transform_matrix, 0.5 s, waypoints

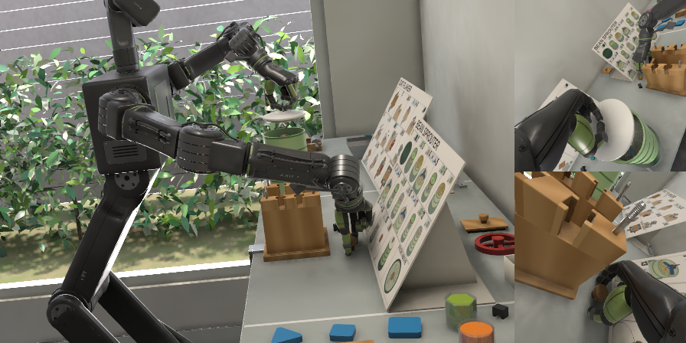R 545 -345 14, 0 1 -100, 17 98 1, 50, tips 15 15 124, 24 79 125, 6 80 125, -10 40 66, -21 39 59. L 424 15 264, 6 -5 -100, -86 50 -8, 0, tips 17 -36 106, 19 -51 108, 7 -45 63, -10 -42 56, -22 -42 50. Base. Camera 488 -1761 583, -9 96 -26, 99 6 -13
right matrix: -0.985 0.173 0.000 0.545 0.173 0.985 0.011 -0.345 0.001 0.011 -1.000 0.014; gripper: 0.050; thumb: 0.015 0.015 0.124; index: 0.024 0.079 0.125; middle: 0.006 0.080 0.125; ring: -0.010 0.040 0.066; little: -0.021 0.039 0.059
left matrix: -0.501 -0.863 0.064 0.424 -0.865 0.499 -0.047 0.015 0.008 -0.079 -0.997 0.264; gripper: 0.000; thumb: 0.017 -0.036 0.106; index: 0.019 -0.051 0.108; middle: 0.007 -0.045 0.063; ring: -0.010 -0.042 0.056; little: -0.022 -0.042 0.050
base: 0.000 0.000 0.000

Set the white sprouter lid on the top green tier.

right matrix: -0.985 0.172 -0.001 0.544 0.172 0.985 0.013 -0.346 0.003 0.012 -1.000 0.012; gripper: 0.052; thumb: 0.015 0.013 0.124
left matrix: -0.501 -0.863 0.063 0.421 -0.865 0.499 -0.047 0.015 0.009 -0.078 -0.997 0.253; thumb: 0.018 -0.042 0.103; index: 0.020 -0.046 0.105; ring: -0.010 -0.042 0.057; little: -0.021 -0.041 0.051
